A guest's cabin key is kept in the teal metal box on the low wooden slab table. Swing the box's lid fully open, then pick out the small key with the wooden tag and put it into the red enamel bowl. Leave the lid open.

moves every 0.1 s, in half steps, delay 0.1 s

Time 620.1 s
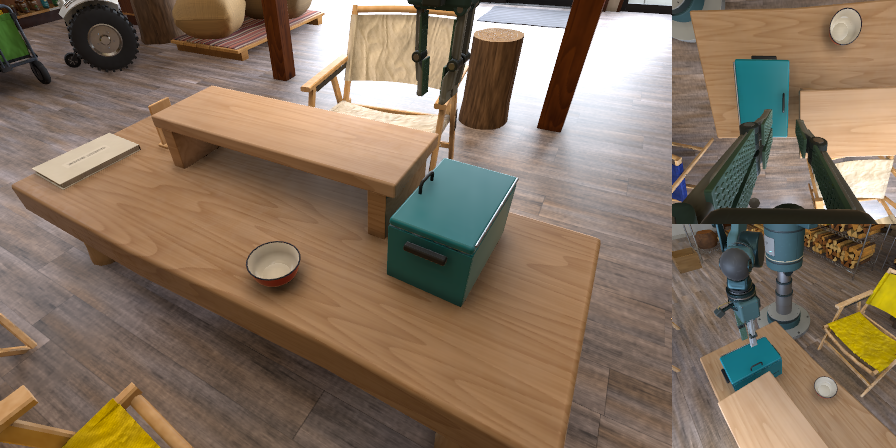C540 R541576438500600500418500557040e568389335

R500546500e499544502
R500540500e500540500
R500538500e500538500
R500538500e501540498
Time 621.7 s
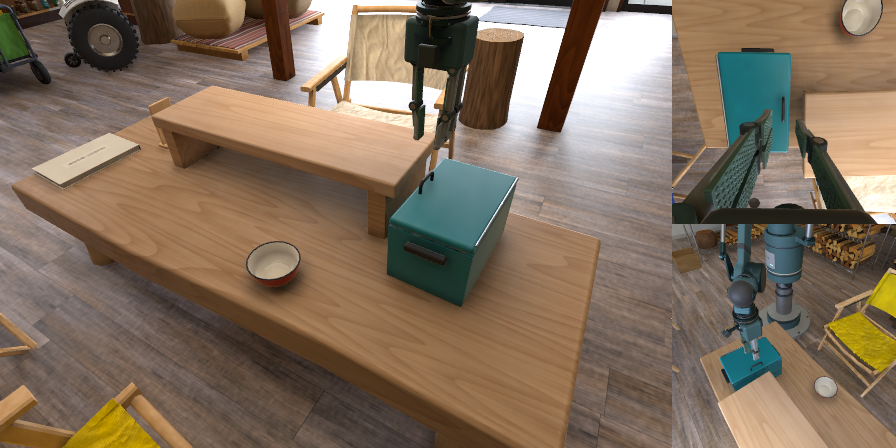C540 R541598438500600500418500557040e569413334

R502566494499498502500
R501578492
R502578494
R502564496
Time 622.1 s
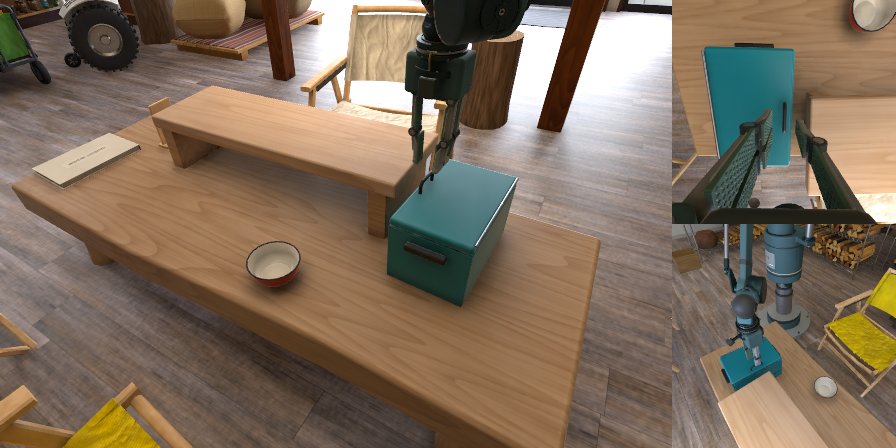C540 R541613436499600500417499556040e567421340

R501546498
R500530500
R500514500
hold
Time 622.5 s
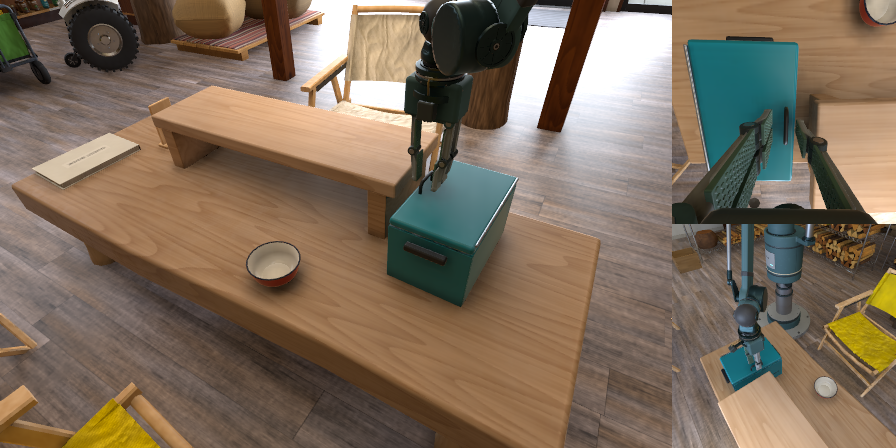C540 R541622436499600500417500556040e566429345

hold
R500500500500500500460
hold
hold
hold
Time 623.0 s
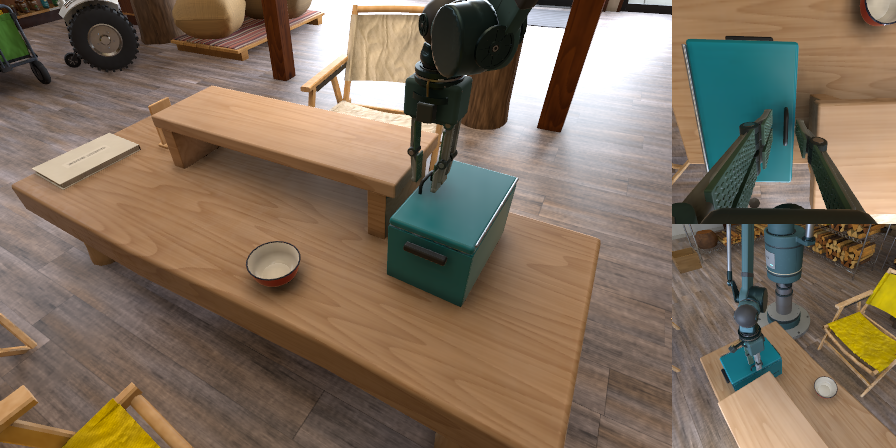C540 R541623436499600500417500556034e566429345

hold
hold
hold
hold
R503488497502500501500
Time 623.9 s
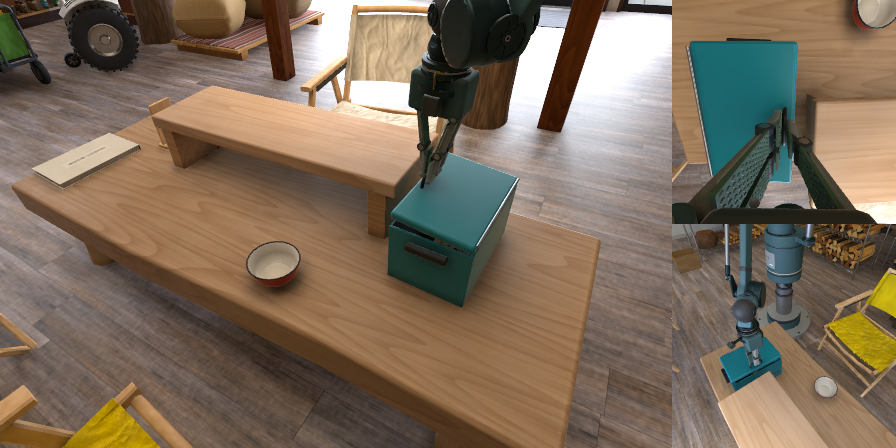C540 R542617435495600503418495557007e569424342

R535426478508500512500
R544428471510498513500
R550434467510498513500
R557442461508500512500
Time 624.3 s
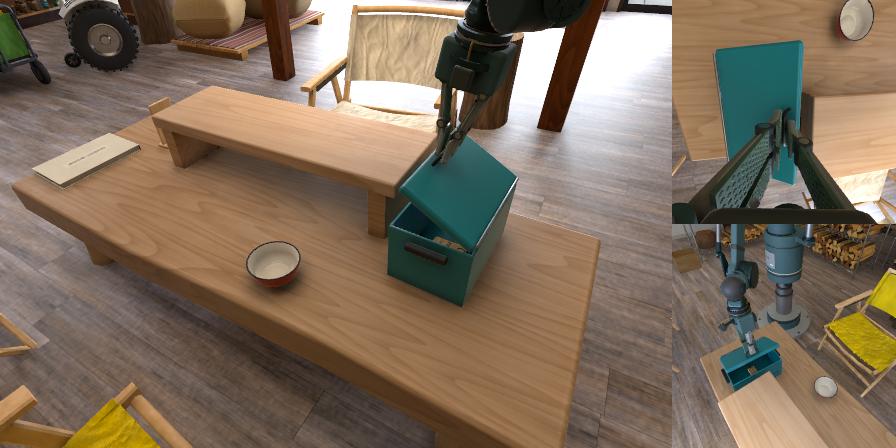C540 R549602431484598510419482556007e578408333

R562452459508500512500
R568462455508500512500
R569474453510500513500
R572482452509500510500
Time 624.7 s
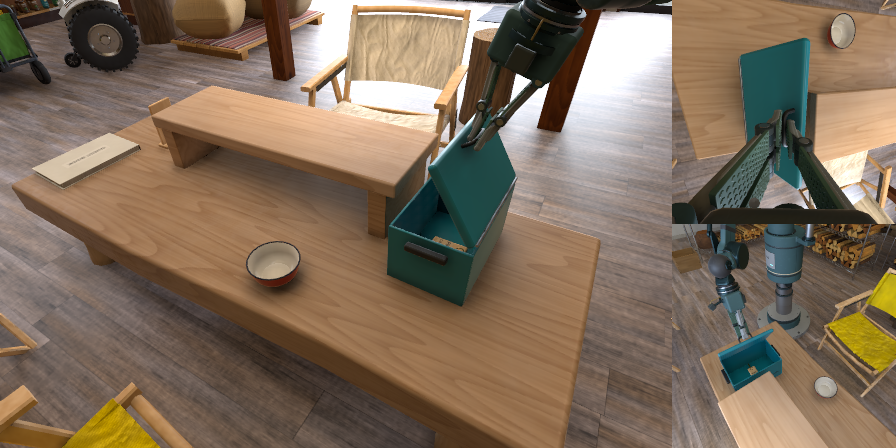C540 R563591422473595518422468554007e590397324

R569492453507498509500
R563500457505498509500
R555504462506498507500
R546508467505498504500
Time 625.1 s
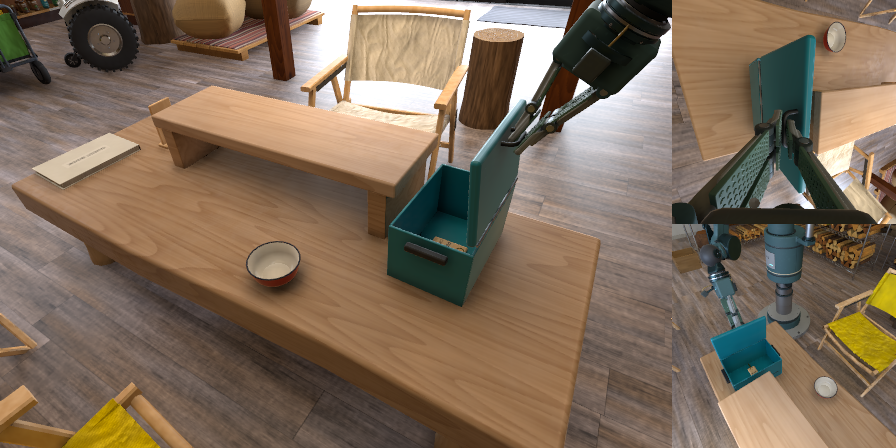C540 R578589411463590525427455551007e603393320

R539508473505498504500
R527506481504498502500
R518504488503498499510
R509500493
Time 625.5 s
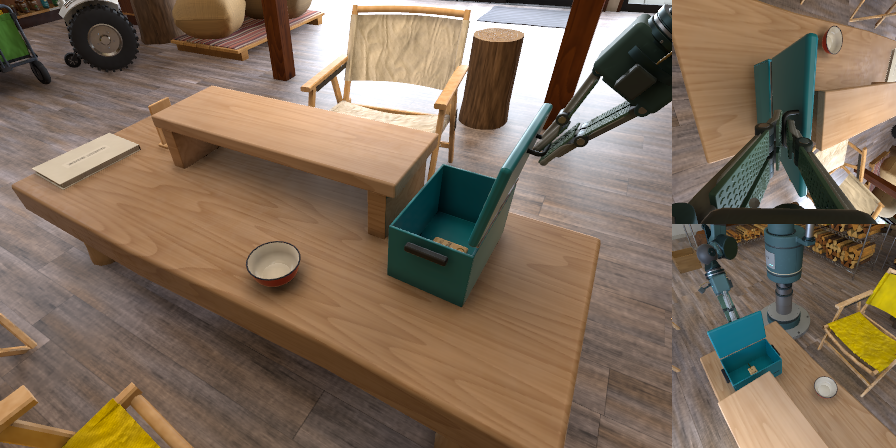C540 R586591406458586528430449550007e611394321

hold
hold
hold
R500500500
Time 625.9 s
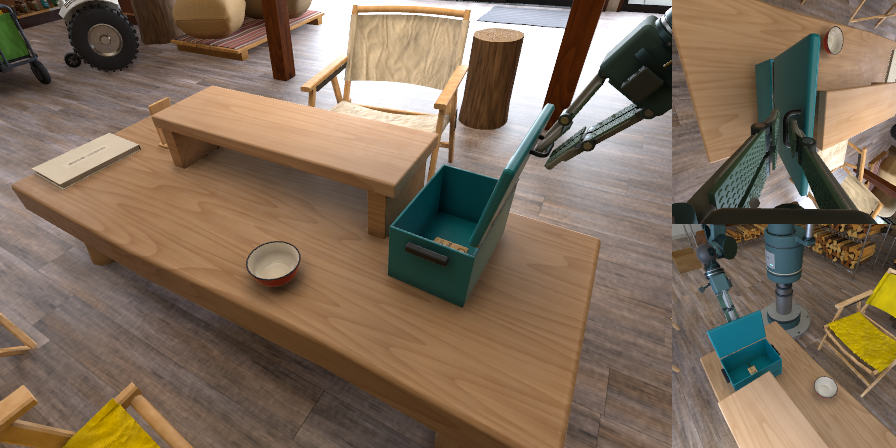C540 R587591405458586528429450549017e612394321

R500500500
hold
hold
R508484497
R515464491
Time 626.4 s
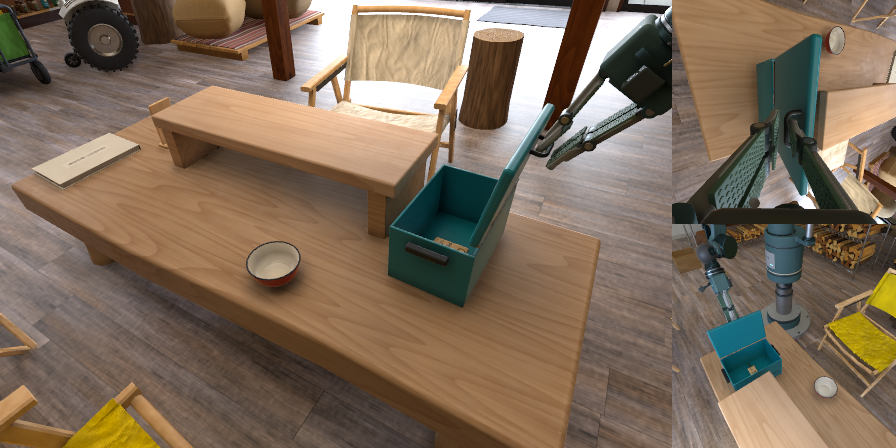C540 R587591405459587528428450549017e611394321

R516438487498508499500
R511424494494516498500
R489432506493524495500
R466456525492530494500
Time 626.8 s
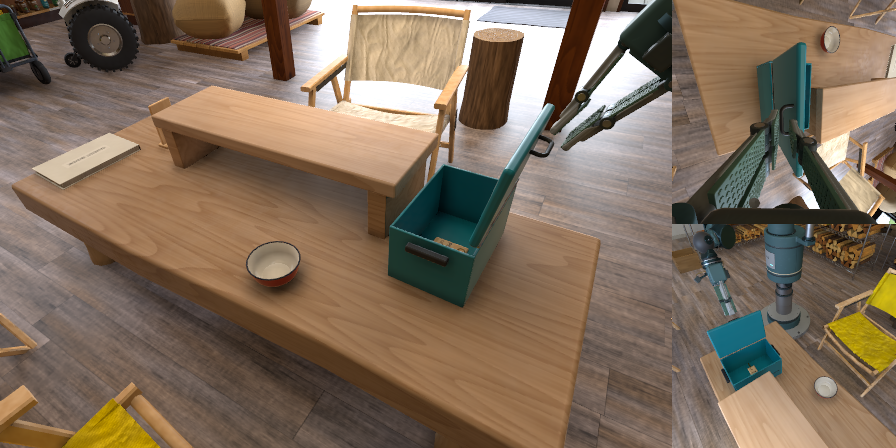C540 R590579403461588528431452554017e611384309

R451476536492534492500
R448490537490534492540
R444496537492534494540
R445498538492534494540
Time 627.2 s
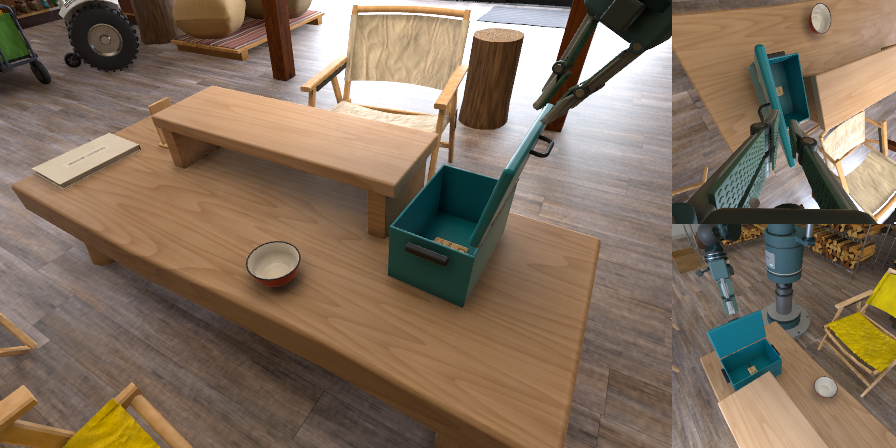C540 R581572409473592528444461573017e601379303

R446502536492534492540
R446506536492534492540
R447512534490534494537
R451520534490534494500
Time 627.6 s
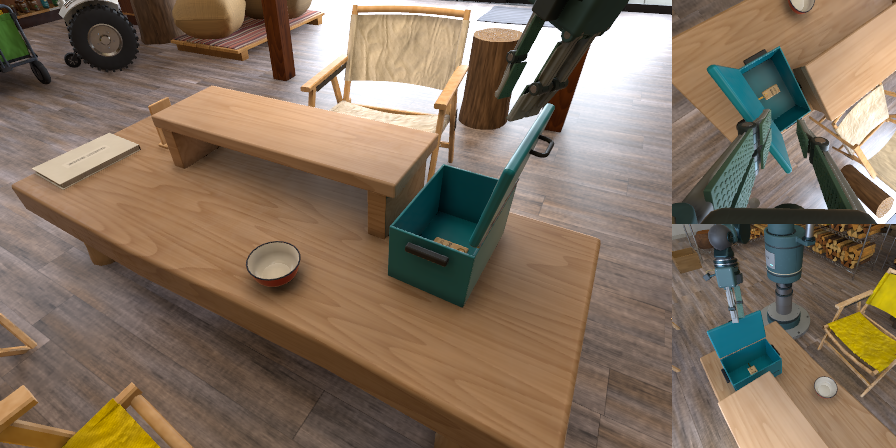C540 R569572417485595526463470588054e590381305

R456532529492534494500
R459540526492532494500
R467550523490532494500
R476556516490532494500
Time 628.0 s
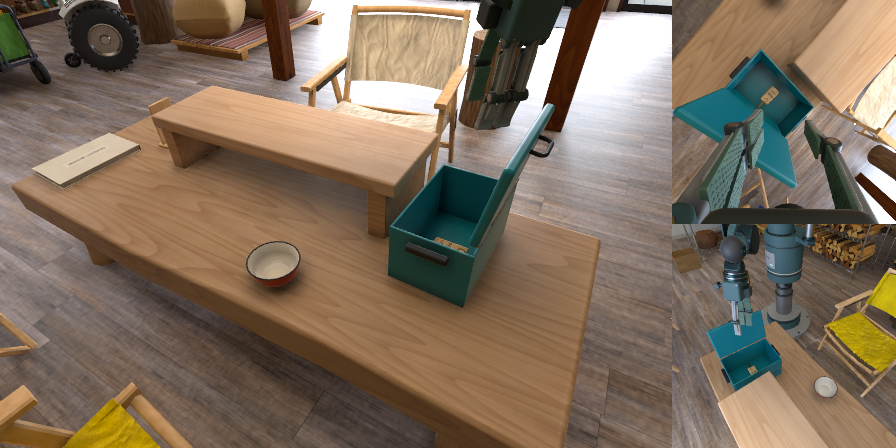C540 R559579424496598520486479597070e581388314

R485560511490532494500
R491562507488534493500
R494564504488534493500
R497564501488532493500
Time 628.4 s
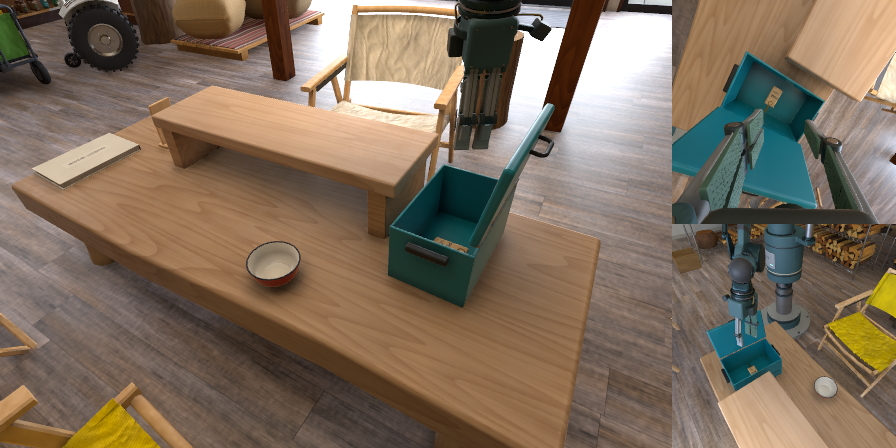C540 R556592427505599512511488599070e574400325

R498562499488532493500
R500564500488534493500
R501564498488534493500
R501568498488532493500
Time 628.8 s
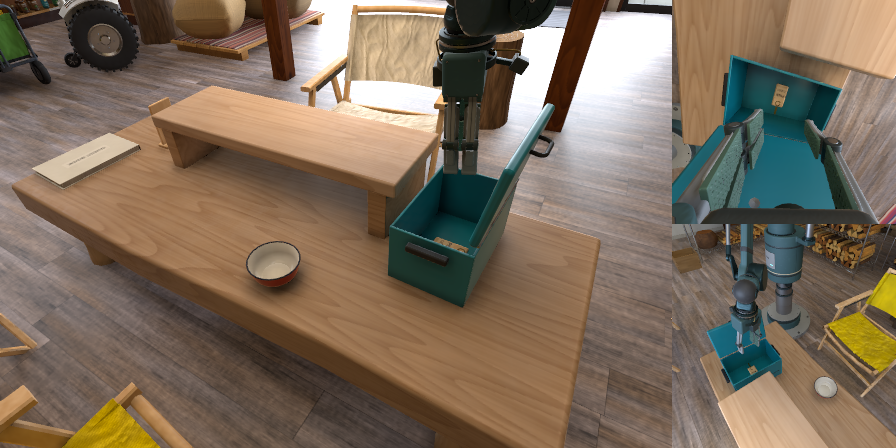C540 R555606427512599501536495593070e570413335

R500578500489528495500
R500590500491522496500
R500586500494512498500
R498570499498504499500
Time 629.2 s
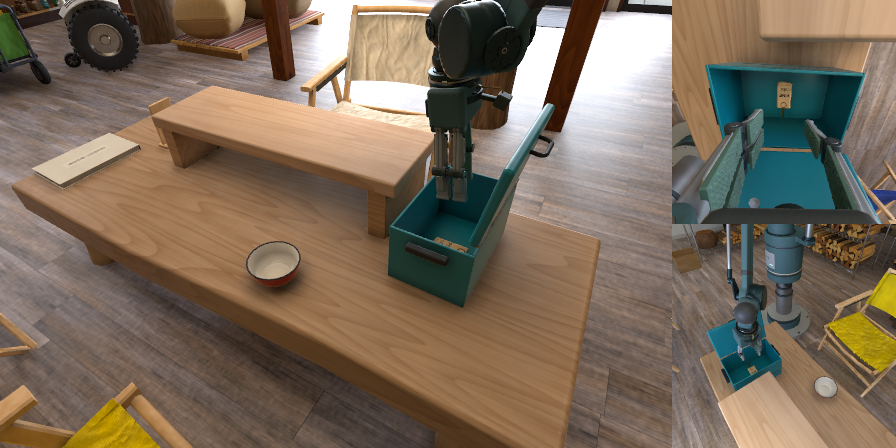C540 R555624427515598490555500584070e567430346

R500548500
R499530502
R500516500
hold
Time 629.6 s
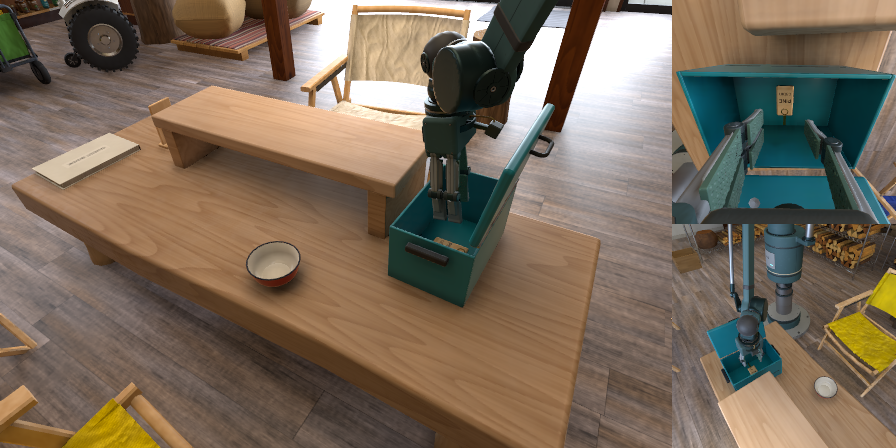C540 R555636427516598489556500583070e565440350

R500502500
hold
hold
hold
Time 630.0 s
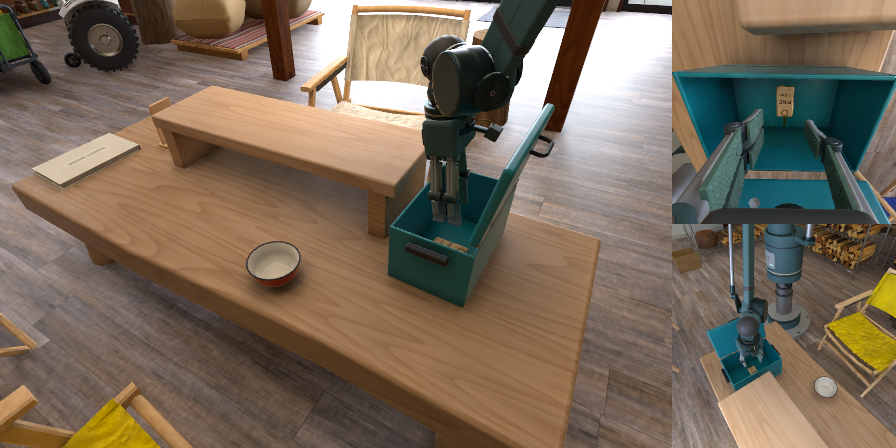C540 R555637427515598489556500583070e565441351

R500514500
R497532501
R497554501500498500500
R497566501
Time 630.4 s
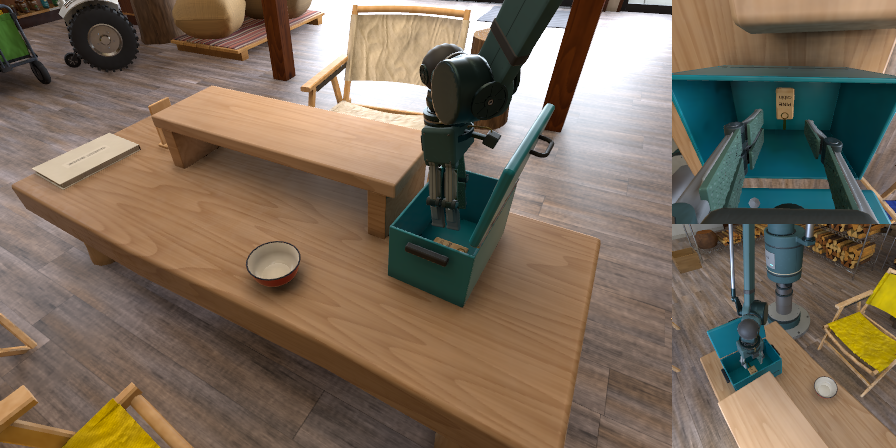C540 R555642427515598489556500583070e565443352

R497574501
R497572501
R497562501
R498550499
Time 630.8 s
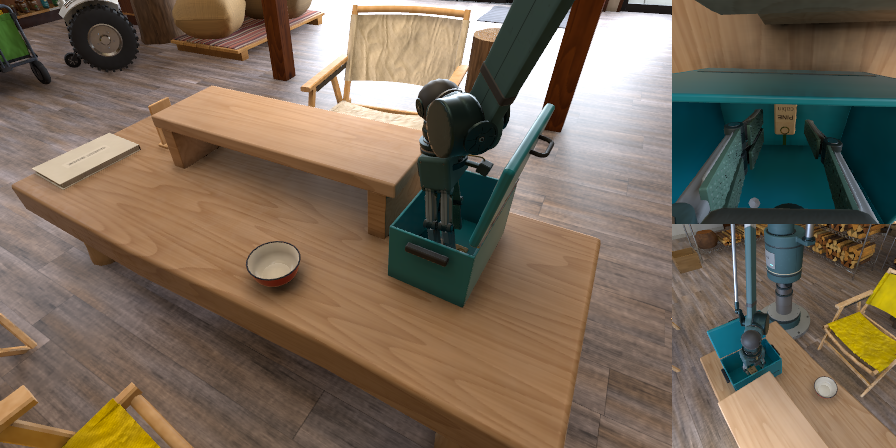C540 R555658427516598489556500583070e563457357

R498536499
R500524500
R500512500
hold
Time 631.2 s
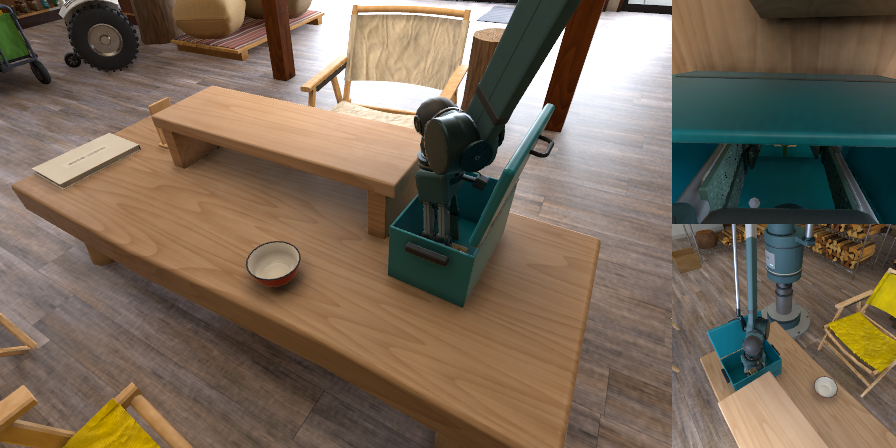C540 R554665427516598489556500583070e563465359

hold
R500498500500498500460
R500500500500498500460
R500500500500500500460
hold
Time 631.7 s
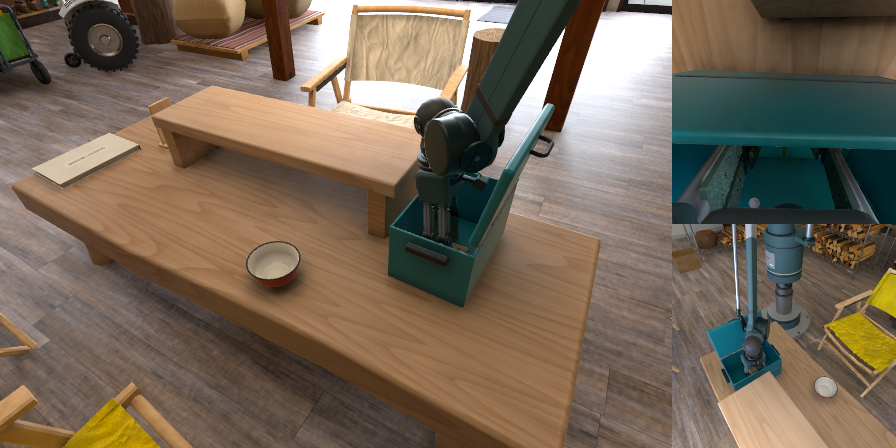C540 R554665427516598490555500584070e563465359

R500500500500500500460
R500500500500500500460
R500500500500500500490
R500500500500500500490
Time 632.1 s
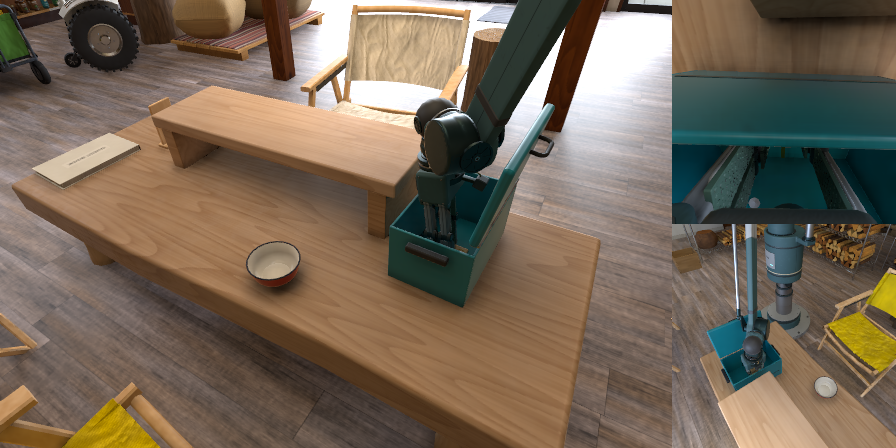C540 R554665427516598490555500583044e563465359

R500500500500500500490
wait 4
R497482503
R493462506
R488438508
R485420509
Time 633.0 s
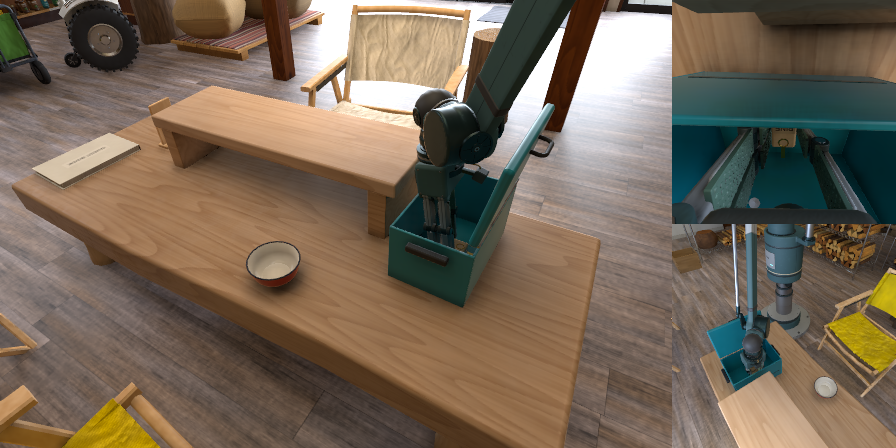C540 R553659428516598489555500583044e563461358

R485404509
R488402508
R491400505
R493398501
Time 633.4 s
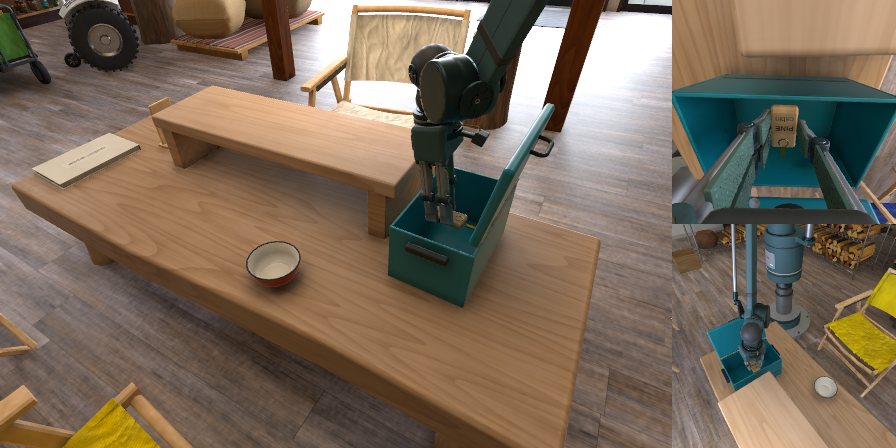C540 R550638430516598489555500583044e563446352

R487400499
R476406496
R449426492
R423448488502500501500
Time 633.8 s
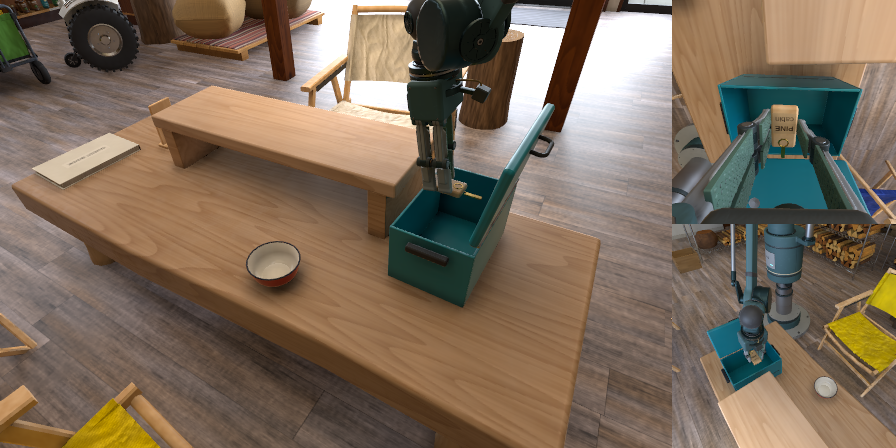C540 R546617429515598489555500583044e563429344

R407474485
R401490483
R397500482501500503500
R397500482
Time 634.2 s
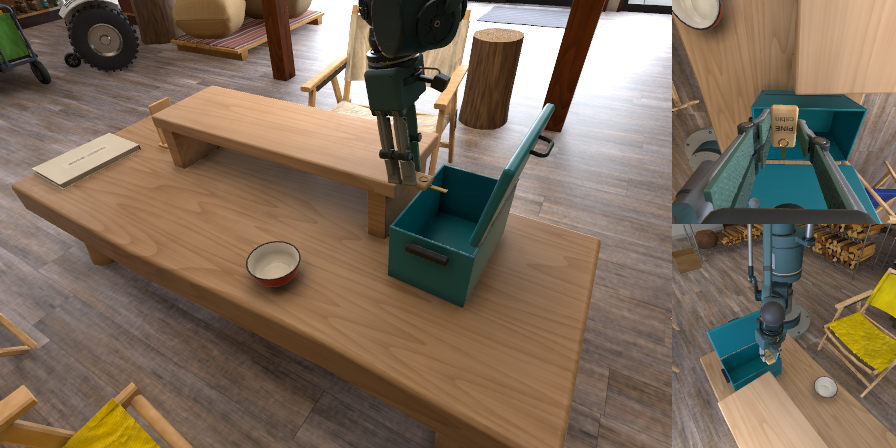C540 R525612426516598490555499583044e554425338

R398500484
R398500484501500503500
R399500482503500503500
R397500482
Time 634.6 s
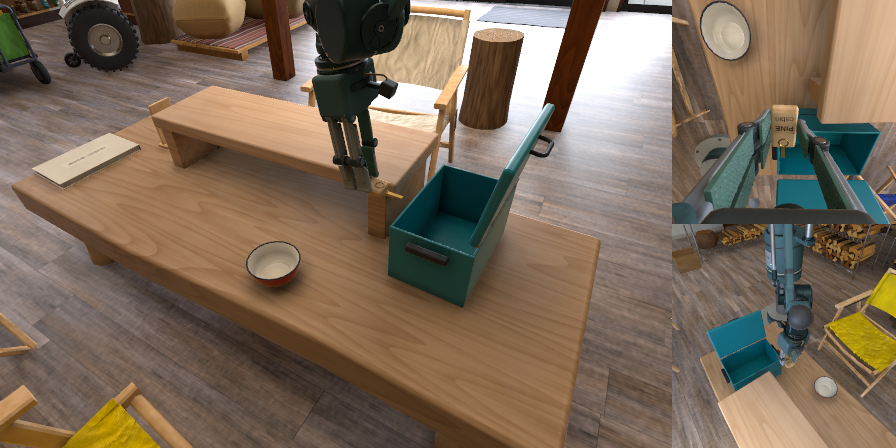C540 R503612422516598491555499583044e542427335

R398502484
R398506484502500505500
R399510482
R401516483
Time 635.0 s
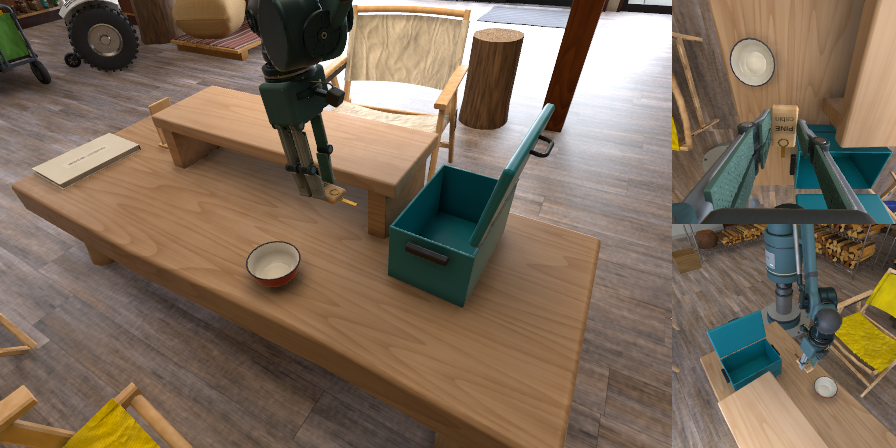C540 R480612419515599492555498583044e531431331

R405530485503500503500
R408542486
R421556487
R437570491
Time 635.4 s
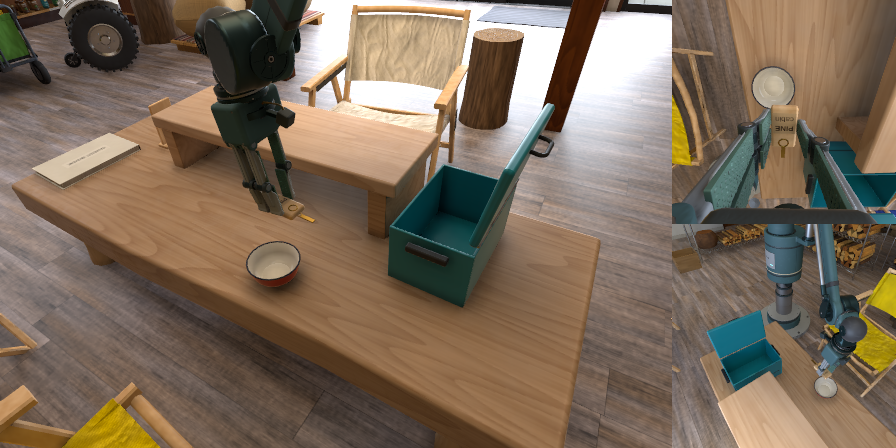C540 R460620415514599494555497583044e519440328

R457574493
R477566497
R492548499
R498530499501500503500
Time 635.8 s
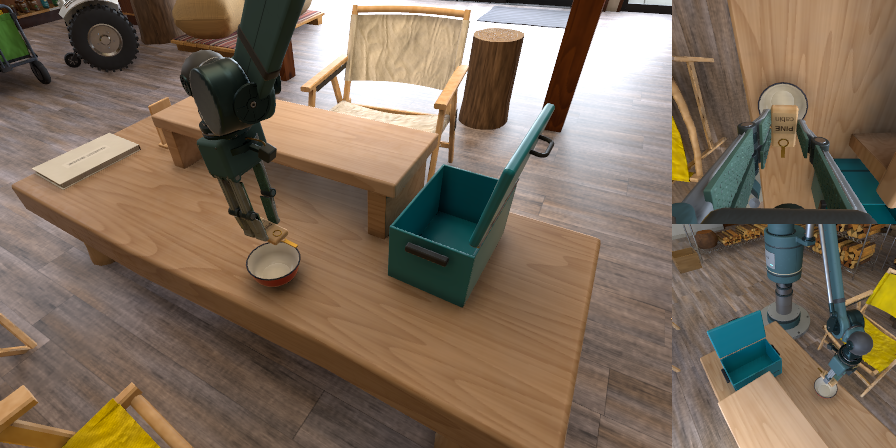C540 R452634414514599494555498583044e512454330

R500516500
R500508500
hold
hold
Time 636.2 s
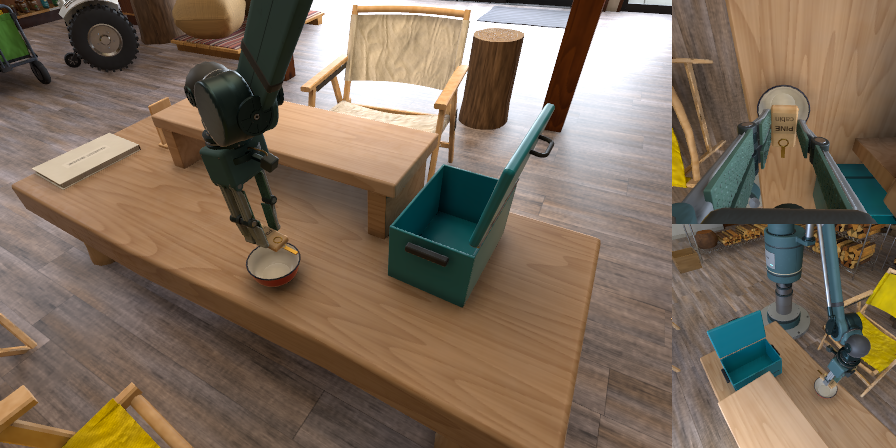C540 R452638414513599494555498583044e511457331

hold
R501518498
R499538497
R499560497
R499572497
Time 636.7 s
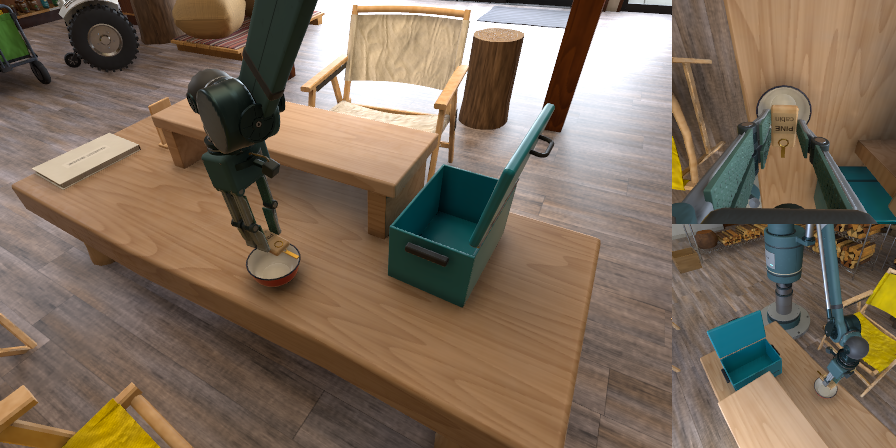C540 R452642414513599494555498583044e511460331

R499568497
R499552497
R500536500
R500528500500500500510
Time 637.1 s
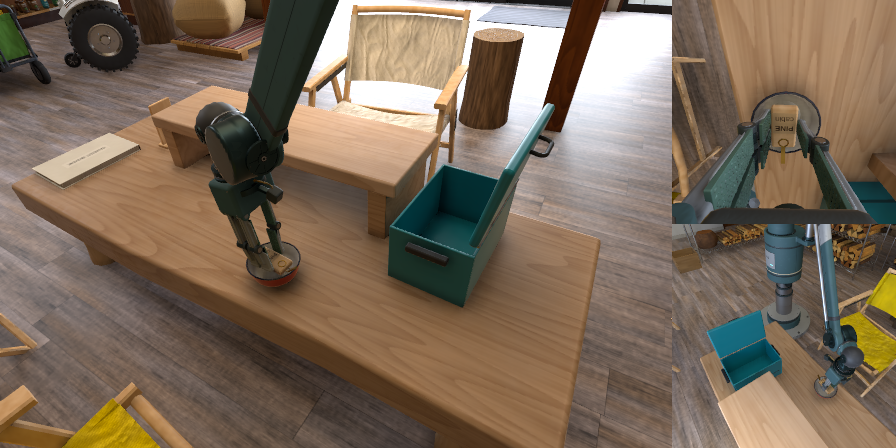C540 R451656413513599494555498583044e509472334

R500514500
hold
hold
hold
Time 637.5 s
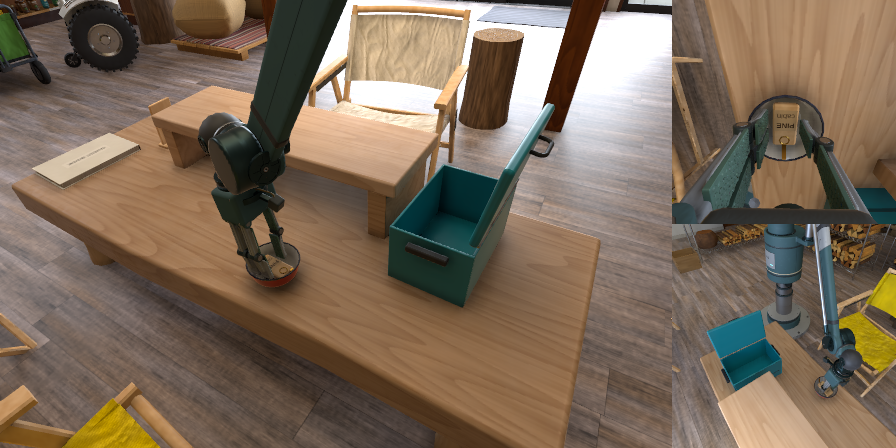C540 R451660413513599494555498583054e508475334

R500500500
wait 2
R497482501
R495460502500500500540
R495434502500500500540
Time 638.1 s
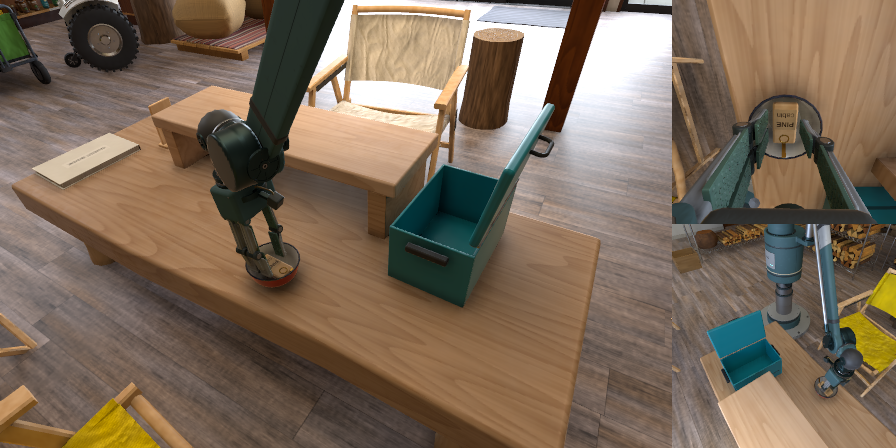C540 R451657413513599494555498583054e508474334

R495416502500500500540
R495404502500500500540
R497404501500500500540
R500414500500500500540
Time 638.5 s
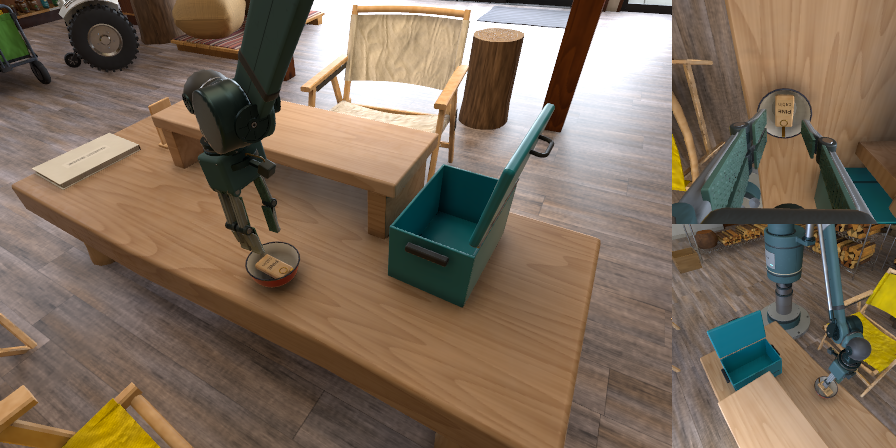C540 R450638414513599494555498583068e510460331

R500426500
R500448500
R500466500
R500484500
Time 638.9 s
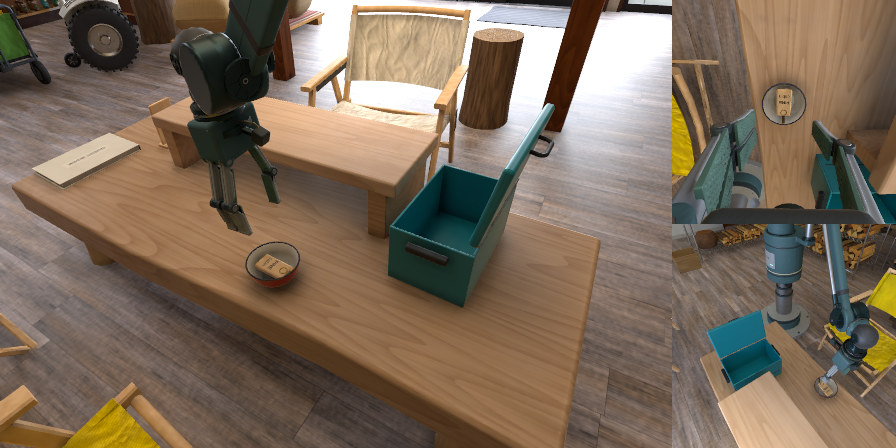C540 R450624414513599494555498583099e513448328

R500494500
hold
hold
hold
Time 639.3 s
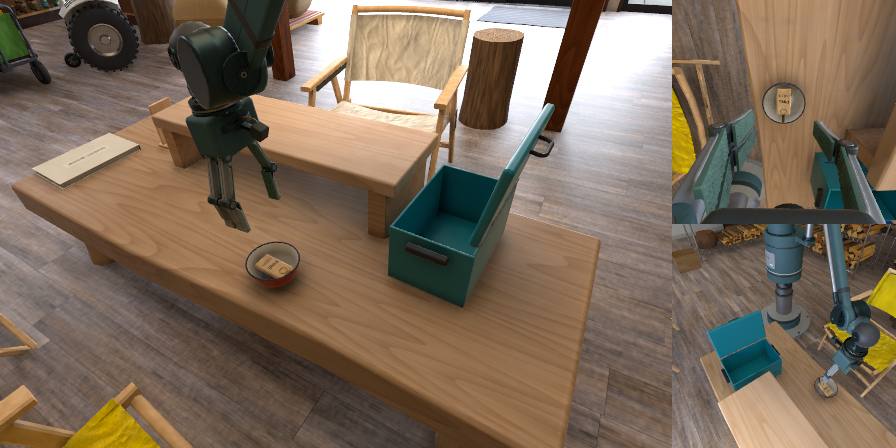C540 R450622414513599494555498583099e513446327

hold
hold
hold
hold
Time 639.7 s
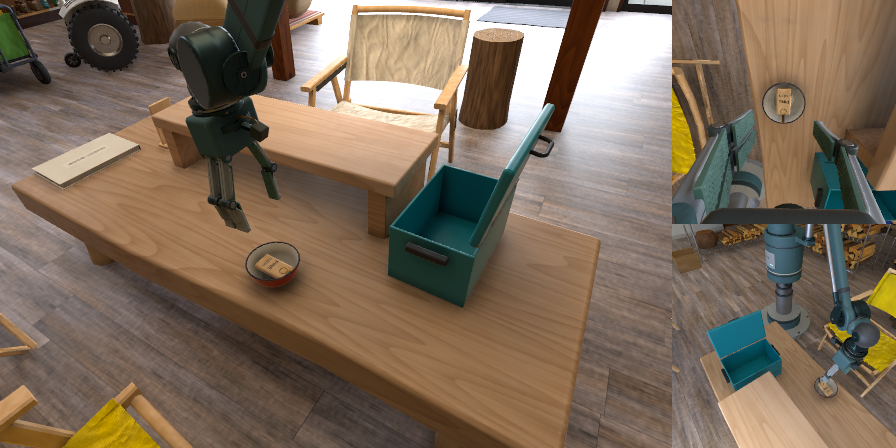C540 R450622414513599494555498583099e513446327

hold
hold
hold
hold
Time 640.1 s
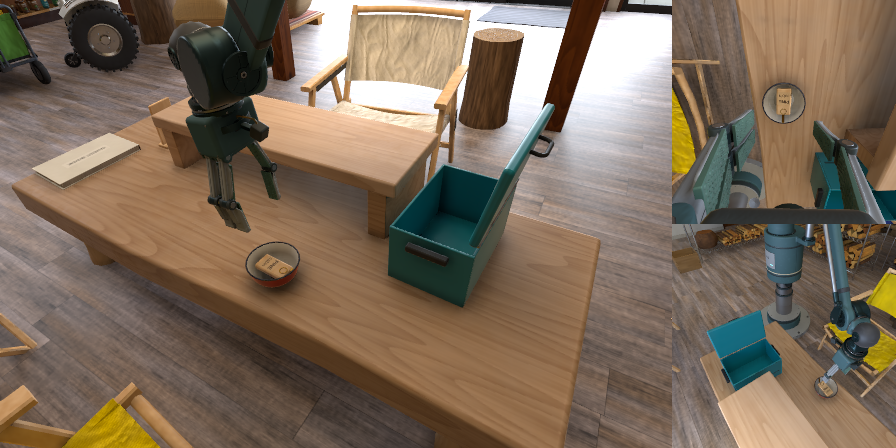C540 R450622414513599494555498583099e513446327

done
